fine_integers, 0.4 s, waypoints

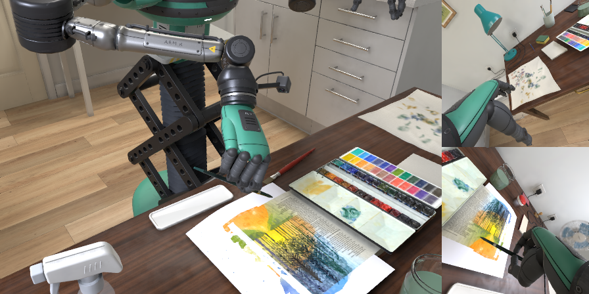R 526 -365 852, -12 -32 -94, 94 -35 0, 0, tips 18 35 107, 19 53 108, 7 45 63, -10 43 56, -22 42 51. L 407 330 999, 0 0 -100, -100 0 0, 96, tips 15 12 123, 21 -106 124, 4 -106 125, -13 -107 122, -28 -104 102. Base. Camera 863 -753 1270, -58 60 -55, 72 69 0
52611,-36483,85198,23939,16559,-4248,0,1784,3470,10677,1892,5310,10793,686,4493,6293,-994,4281,5647,-2190,4199,5098,40672,33024,99908,22193,-22203,-28,9600,1505,1200,12308,2111,-10568,12423,401,-10622,12529,-1255,-10689,12155,-2815,-10438,10222,0,0,0

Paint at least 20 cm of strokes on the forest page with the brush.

52533,-36448,85372,23950,16575,-4311,0,1782,3670,10577,1942,4960,10544,686,4393,6650,-994,4182,5898,-2082,4085,5358,40682,33020,99905,22195,-22205,-28,9600,1502,1200,12308,2112,-10568,12423,401,-10622,12529,-1256,-10689,12155,-2816,-10437,10222,6,10,1
